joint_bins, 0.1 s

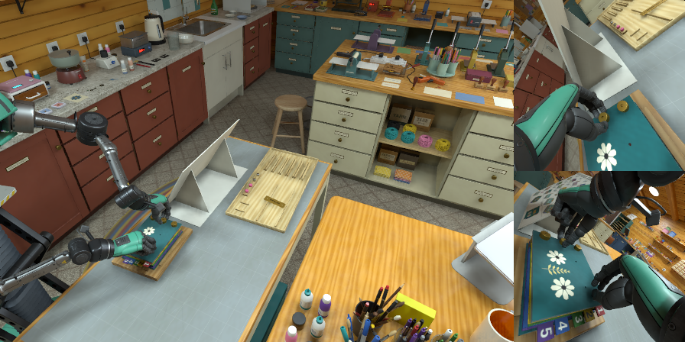R joints 28 14 -49 85 23 -31 5, 519 76 81, 32 28 -91, 66 62 42, 2, tips 15 39 124, 23 56 126, 6 56 126, -10 40 66, -21 39 60. L joints 66 33 -87 81 41 -99 129, 511 226 81, 1 1 -100, -21 -98 -1, 12, tips 14 -33 124, 24 -61 125, 6 -59 125, -10 -40 61, -21 -40 54. Torso joints 351. Base. Camera 988 -568 977, -12 78 -61, 99 16 1

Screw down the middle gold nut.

128 128 128 128 128 128 128 43 128 128 128 128 128 128 128 128 128 128 128 128 128 128 128 129 140 123 142 118 148 104 0 128 128 128 128 128 128 128 127 128 128 127 127 128 128 127 128 128 128 128
